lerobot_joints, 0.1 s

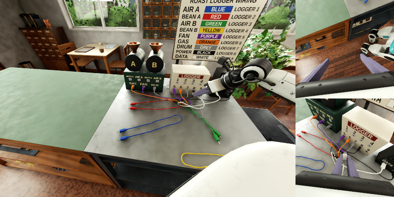R joints 115 113 -105 125 -105 66 19, 406 -500 954, 61 -5 -79, -8 -100 -1, 17. L joints 94 97 -69 121 -70 98 -22, 327 392 1021, 16 -20 -97, -77 -64 0, 128. Torso joints 323. Base. Head -29 40. Camera 144 -41 1302, 67 -37 -64, -49 -87 0
{"right_j1.pos": 114.8, "right_j2.pos": 113.1, "right_j3.pos": -105.4, "right_j4.pos": 125.1, "right_j5.pos": -105.0, "right_j6.pos": 65.6, "right_j7.pos": 19.2, "right_grip.pos": 13, "left_j1.pos": 94.4, "left_j2.pos": 97.1, "left_j3.pos": -68.7, "left_j4.pos": 121.4, "left_j5.pos": -70.3, "left_j6.pos": 98.2, "left_j7.pos": -21.9, "left_grip.pos": 100, "t1.pos": 323.4, "forward.pos": 0.0, "left.pos": 0.0, "turn_left.pos": 0.0, "pan.pos": -29.0, "tilt.pos": 40.1}

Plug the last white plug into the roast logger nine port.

{"right_j1.pos": 113.3, "right_j2.pos": 112.3, "right_j3.pos": -105.2, "right_j4.pos": 124.1, "right_j5.pos": -111.2, "right_j6.pos": 66.8, "right_j7.pos": 29.0, "right_grip.pos": 0, "left_j1.pos": 94.4, "left_j2.pos": 97.1, "left_j3.pos": -68.7, "left_j4.pos": 121.3, "left_j5.pos": -70.3, "left_j6.pos": 98.2, "left_j7.pos": -21.9, "left_grip.pos": 100, "t1.pos": 323.3, "forward.pos": 0.0, "left.pos": 0.0, "turn_left.pos": 0.0, "pan.pos": -29.0, "tilt.pos": 40.1}
